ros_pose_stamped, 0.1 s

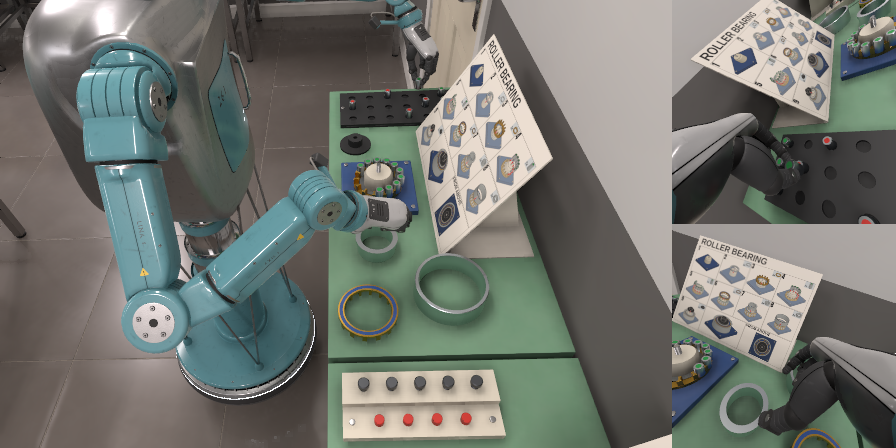R 419 -225 976, 0 43 -91, 100 0 0, 42, tips 15 7 124, 15 86 125, 7 44 74. L 559 323 940, 0 1 -100, -70 72 1, 4, tips 15 -31 124, 16 -58 125, 7 -44 66. Base. Camera 357 -808 1637, -3 67 -75, 100 0 -4
right_pose: {position: {x: 0.4189, y: -0.2252, z: 0.9758}, orientation: {x: -0.689, y: -0.691, z: -0.155, w: 0.153}}
right_gripper: {position: 0.0424}
right_thumb: {thumb_x: 0.0148, thumb_y: 0.0073, thumb_z: 0.1243}
right_index: {index_x: 0.0148, index_y: 0.0857, index_z: 0.1253}
right_middle: {middle_x: 0.0066, middle_y: 0.0437, middle_z: 0.0742}
left_pose: {position: {x: 0.5588, y: 0.3233, z: 0.9395}, orientation: {x: -0.377, y: 0.926, z: 0.004, w: 0.001}}
left_gripper: {position: 0.0044}
left_thumb: {thumb_x: 0.0153, thumb_y: -0.0313, thumb_z: 0.1238}
left_index: {index_x: 0.0158, index_y: -0.0577, index_z: 0.1251}
left_middle: {middle_x: 0.0066, middle_y: -0.0438, middle_z: 0.0664}
base: {forward: 0.0000, left: 0.0000, turn_left: 0.000}

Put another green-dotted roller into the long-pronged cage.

right_pose: {position: {x: 0.4190, y: -0.2252, z: 0.9757}, orientation: {x: -0.689, y: -0.691, z: -0.155, w: 0.153}}
right_gripper: {position: 0.0423}
right_thumb: {thumb_x: 0.0148, thumb_y: 0.0074, thumb_z: 0.1243}
right_index: {index_x: 0.0147, index_y: 0.0859, index_z: 0.1253}
right_middle: {middle_x: 0.0066, middle_y: 0.0439, middle_z: 0.0737}
left_pose: {position: {x: 0.5320, y: 0.2762, z: 0.9405}, orientation: {x: -0.357, y: 0.934, z: 0.002, w: -0.003}}
left_gripper: {position: 0.0000}
left_thumb: {thumb_x: 0.0183, thumb_y: -0.0556, thumb_z: 0.1142}
left_index: {index_x: 0.0209, index_y: -0.0335, index_z: 0.1140}
left_middle: {middle_x: 0.0066, middle_y: -0.0438, middle_z: 0.0635}
